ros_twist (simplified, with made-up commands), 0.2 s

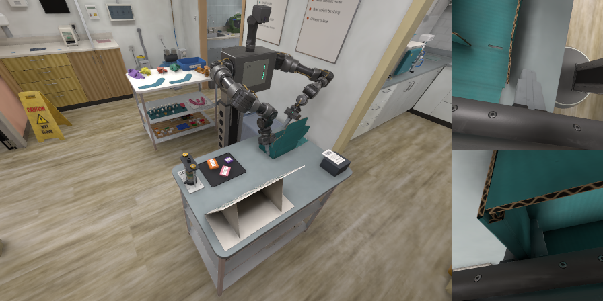R 523 -137 843, 44 1 -90, -1 100 0, 9. L 392 125 894, 0 -55 -84, -100 0 0, 0. Base. Camera 1120 -905 1659, -61 43 -66, 54 84 4

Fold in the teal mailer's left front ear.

right_twist: {linear: {x: 0.000, y: 0.000, z: 0.000}, angular: {x: 0.00, y: 0.00, z: 0.00}}
right_gripper: {position: 0.000}
left_twist: {linear: {x: 0.032, y: -0.004, z: -0.099}, angular: {x: 0.01, y: 0.00, z: 0.02}}
left_gripper: {position: 0.000}
cmd_vel: {linear: {x: 0.000, y: 0.000}, angular: {z: 0.00}}
